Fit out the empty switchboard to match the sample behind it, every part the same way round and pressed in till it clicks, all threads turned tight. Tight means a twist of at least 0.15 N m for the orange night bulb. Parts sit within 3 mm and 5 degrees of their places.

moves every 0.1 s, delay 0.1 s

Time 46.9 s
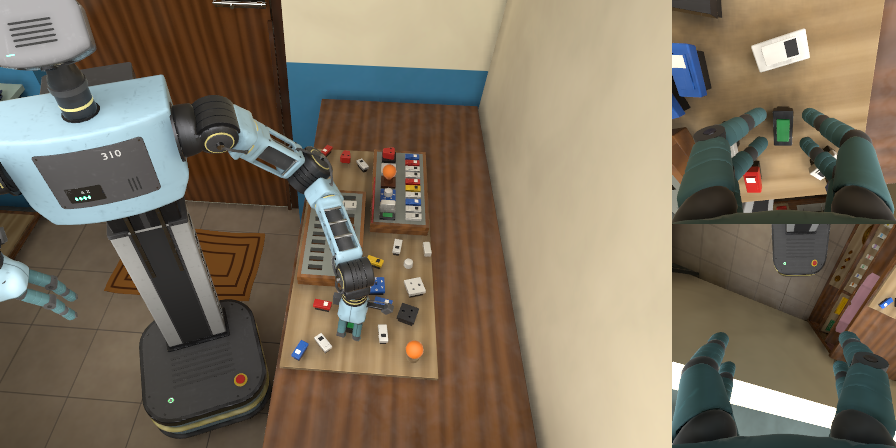C549 R373674353500600500595500532112t519434631i519566631m481566631r481434631e298626363 L509771403500600500476500403034t518525631i519475631m481474631r481525631e481705473

Lt500485495i500522493m500522493r500478493
L500500501t500495500i500505500m500505500r500495500
Li500502501m500503501r500498501
Lt500492497i500513495m500514495r500486495
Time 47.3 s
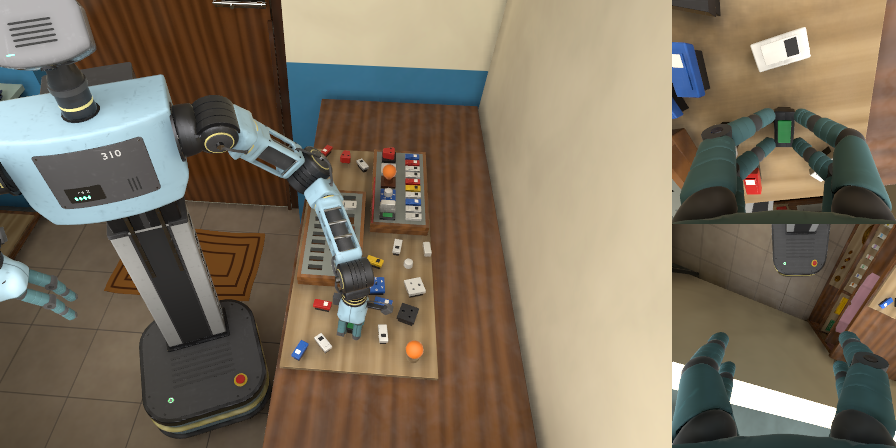C549 R373674353500600500595500532112t519434631i519566631m481566631r481434631e298626363 L509771403500600500476500403020t518518631i519482631m481482631r481518631e481705473

Lt500479490i500533482m500533482r500468482
Lt500471482i500543468m500543468r500457468
hold
L499498501t500473484r500459470
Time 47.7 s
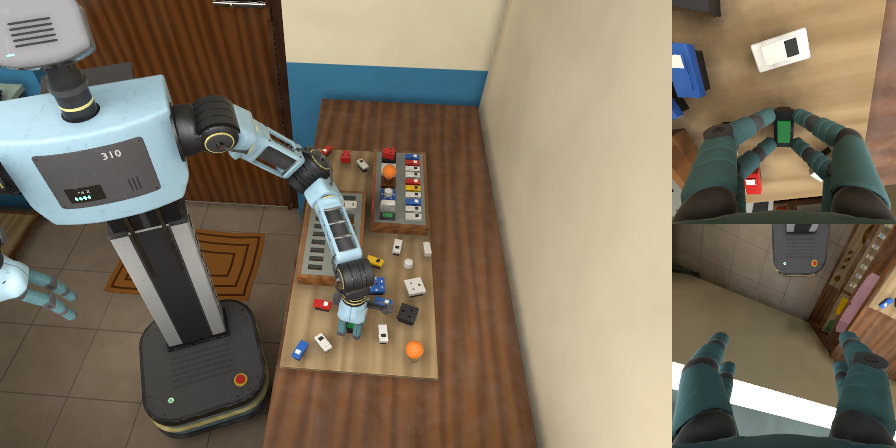C549 R373674353500600500595500532112t519434631i519566631m481566631r481434631e298626363 L509771403500600500476500403015t518515629i519484630m481484630r481515629e481705473

L499484502t500474485e501498503
L499468505e504494508
L500449513500499500500e506488517
L502437524500499501500e505483525
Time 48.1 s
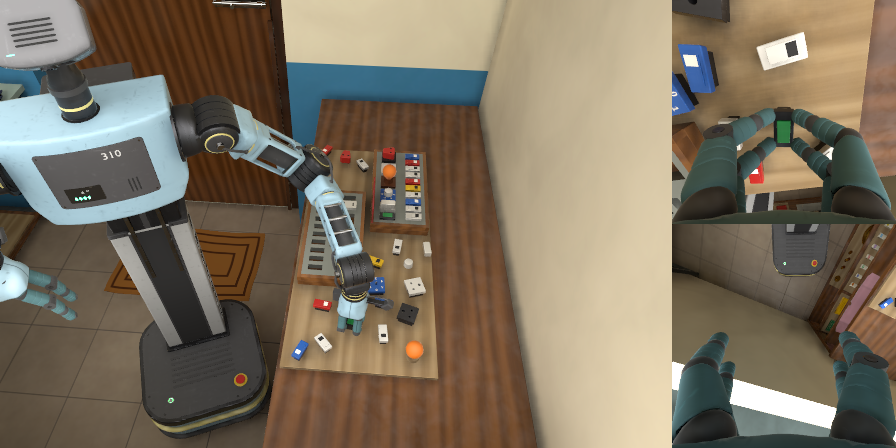C549 R373674353500600500595500532112t519434631i519566631m481566631r481434631e298626363 L509765404500600500476500403015t518515629i519484630m481484630r481515629e481705474

L507437541499498502500e498483535
L512447556499497502500e488486541
L519464569499497502500e478491545
L524480578500496502500e472494544
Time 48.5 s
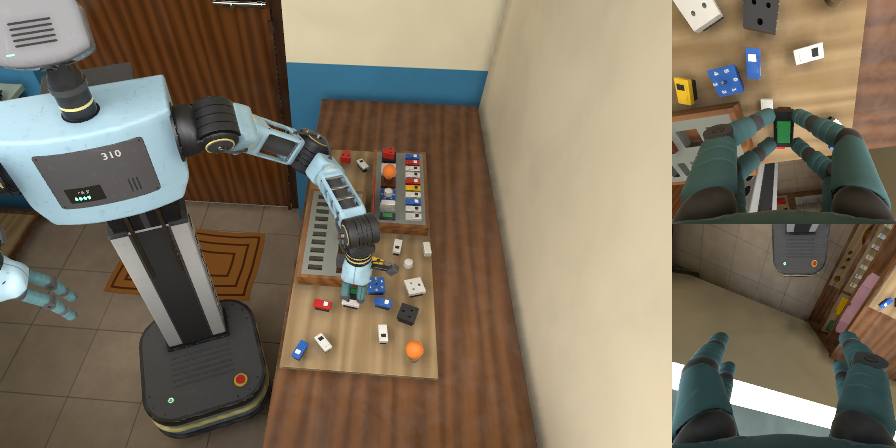C549 R373674353500600500595500532112t519434631i519566631m481566631r481434631e298626363 L511746416499600497478497402015t518515629i519484630m481484630r481515629e481700484

L525491583500496503500e468495541
L524497586500496502500
L518499588500496502500
L511500590500496502500
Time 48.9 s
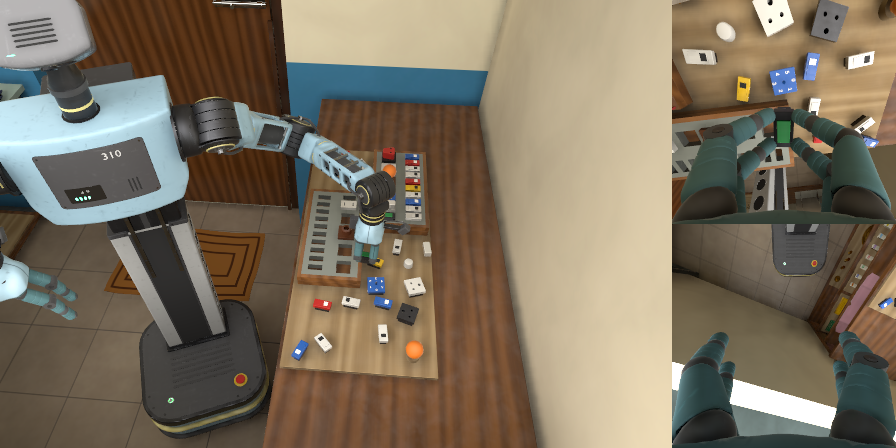C549 R373674353500600500595500532112t519434631i519566631m481566631r481434631e298626363 L519743441496600495482495402015t518515629i519484630m481484630r481515629e471699498

L501500590500496502500
L493501590500496502500e454491529
L485501589500496501500e450490526
L479501588499496501500e449489523
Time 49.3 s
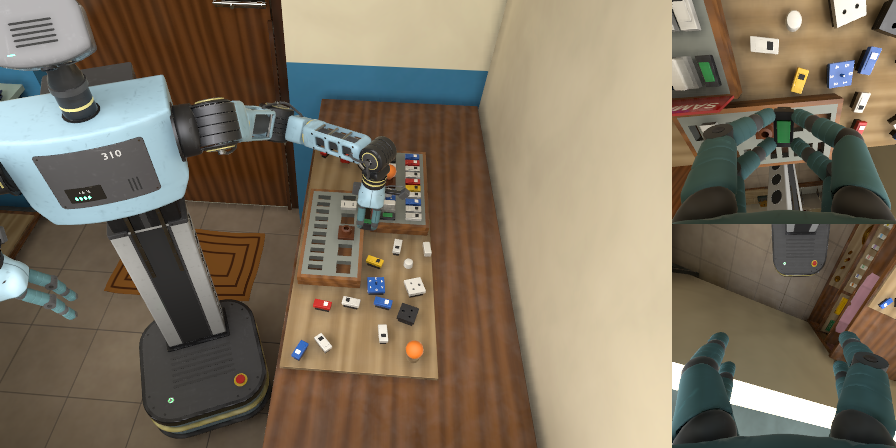C549 R373674353500600500595500532112t519434631i519566631m481566631r481434631e298626363 L519742468494600494486493401015t518515629i519484630m481484630r481515629e458696508

L475502587499496502500e451488519
L474507585499496502500e455497509
L478521579499496502500e465503501
L484537569e477507497
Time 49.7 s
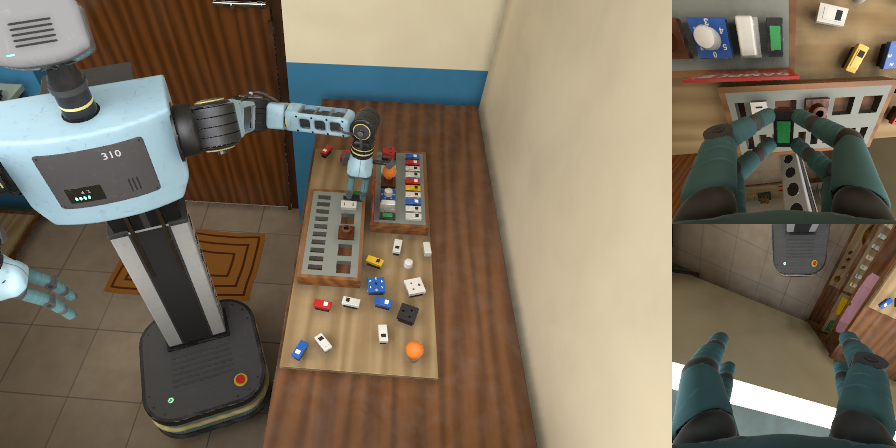C549 R373674353500600500595500532112t519434631i519566631m481566631r481434631e298626363 L511743495493599491491491401015t518515629i519484630m481484630r481515629e442693514

L490544550500498502500
L494543530
L497531514
L498518506
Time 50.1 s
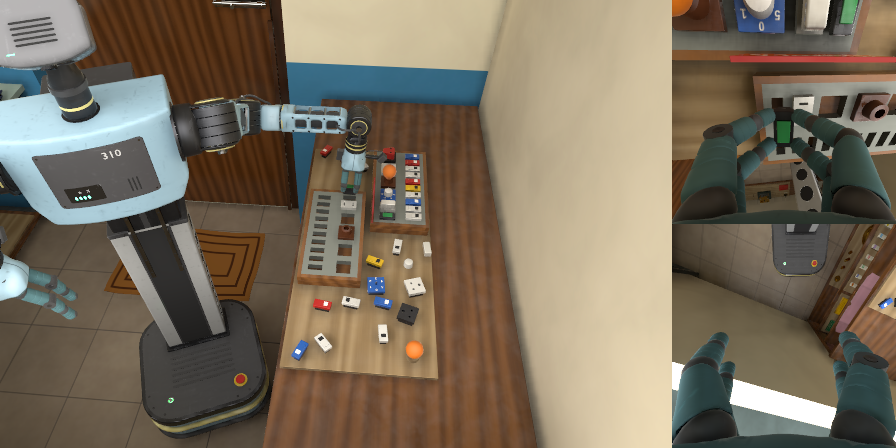C549 R373674353500600500595500532112t519434631i519566631m481566631r481434631e298626363 L508757510491599490493489401015t518515629i519484630m481484630r481515629e437696512

Lt500475486i500542468m500542468
hold
hold
hold
hold
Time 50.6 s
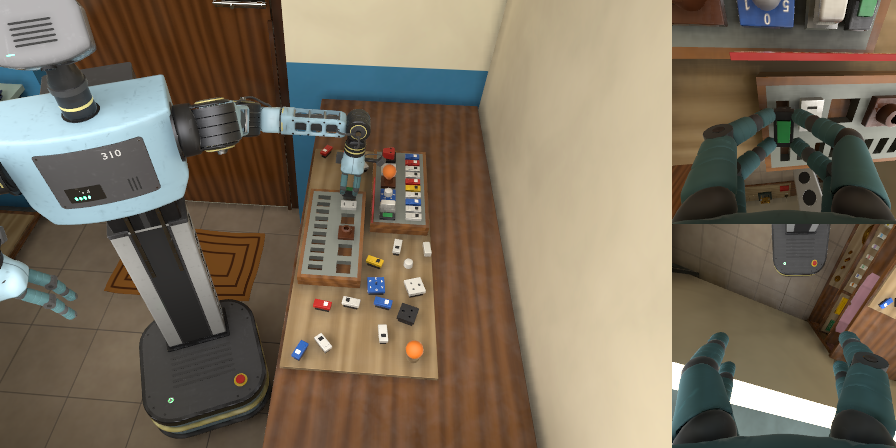C549 R373674353500600500595500532112t519434631i519566631m481566631r481434631e298626363 L508758511491599491493490401015t518515629i519484630m481484630r481515629e437696512

hold
hold
L500501499
hold
hold
L500500500
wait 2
L500504500500499500500
L501507500
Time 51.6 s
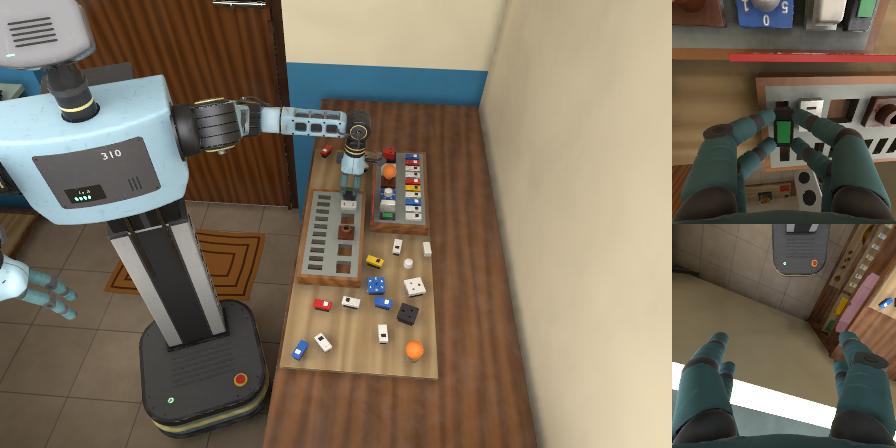C549 R373674353500600500595500532112t519434631i519566631m481566631r481434631e298626363 L508758511491599491493490401015t518515629i519484630m481484630r481515629e437696512

L501509500
L501508501500499500500
L501506502
L502504502501499499500
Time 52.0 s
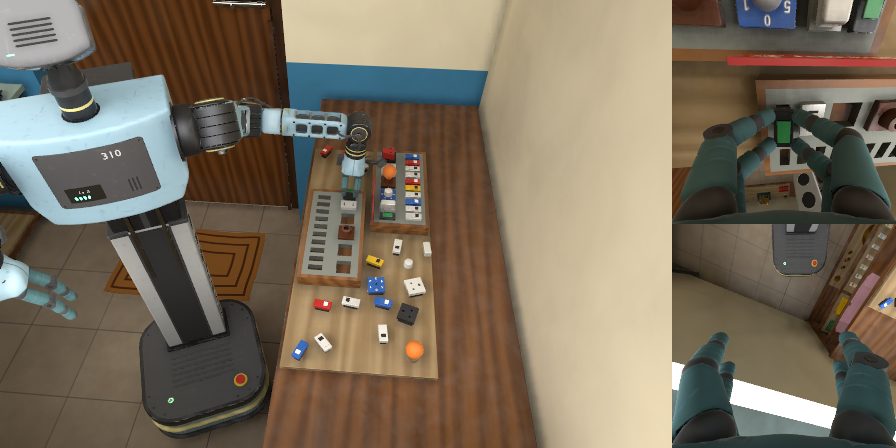C549 R373674353500600500595500532112t519434631i519566631m481566631r481434631e298626363 L508760511491599491494490401015t518515629i519484630m481484630r481515629e438697512

L501503501503500497500e497505496
L500503500505500495500
L498504499507500494500e487511492
L498504498508500494500e486511492
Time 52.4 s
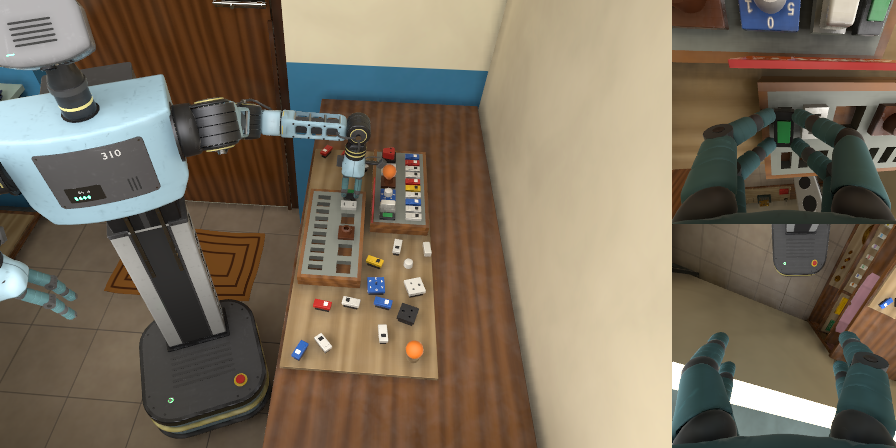C549 R373674353500600500595500532112t519434631i519566631m481566631r481434631e298626363 L508761511493600493494493400015t518515629i519484630m481484630r481515629e437697511

L498504498506500495500e488510493
L499504499504500497500
hold
hold
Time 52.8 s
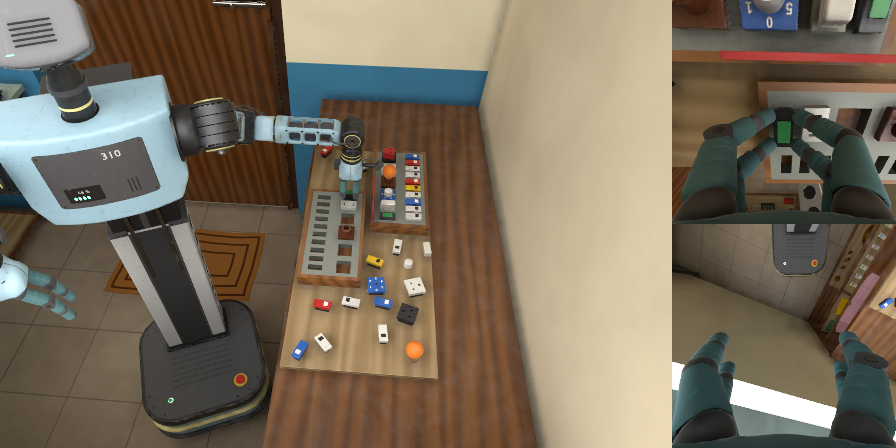C549 R373674353500600500595500532112t519434631i519566631m481566631r481434631e298626363 L508762510499600500494500400015t518515629i519484630m481484630r481515629e433701509

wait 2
L500501500
L500500500t500481491i500534479m500534478r500467480
Lt500493498i500513495m500513495r500488495
Lt500501500i500499500m500499500r500501500
L500500500t500503500i500497500m500497500r500503500
